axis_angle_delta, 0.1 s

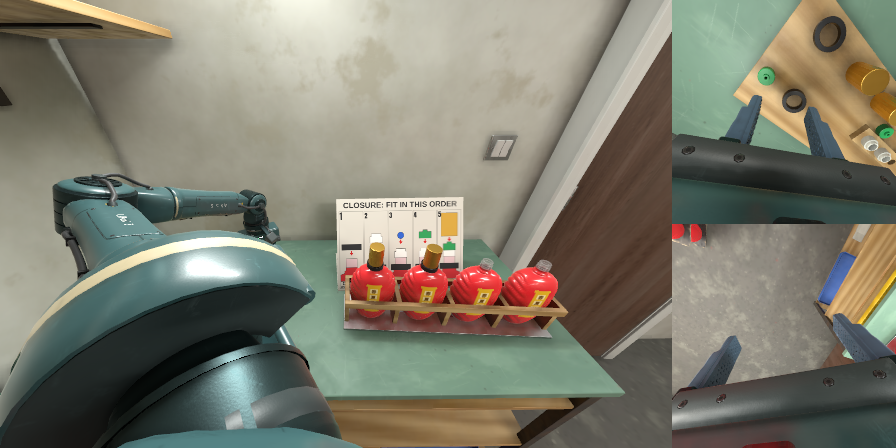R 377 -298 343, 0 0 -100, 0 100 0, 110. L 195 653 102, 0 -1 -100, -100 7 0, 52. Base. Head 56 32. Camera 79 74 587, 47 70 -54, 83 -56 0

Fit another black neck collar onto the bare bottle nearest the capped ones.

right position: 0.0 0.0 0.0
left position: -1.8 1.8 -1.8; rotation: 0.97 -0.21 0.10 0.1
base: 0.0 0.0 0.0
